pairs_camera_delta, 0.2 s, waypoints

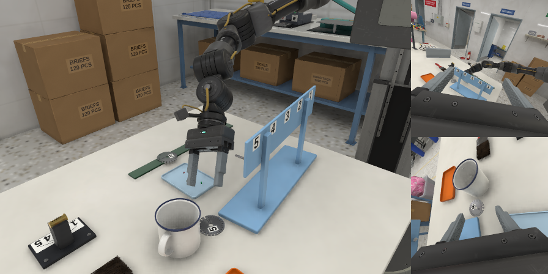R -2 98 694, -12 96 -27, -75 9 66, 70. L 507 -219 495, -97 -4 26, 24 -54 81, 110. Camera 496, -2 -87 -49

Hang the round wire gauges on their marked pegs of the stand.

R: position x=+1 y=+14 z=-3 rotation rx=+1.1 ry=-8.8 rz=+5.5 | L: position x=+0 y=+0 z=+0
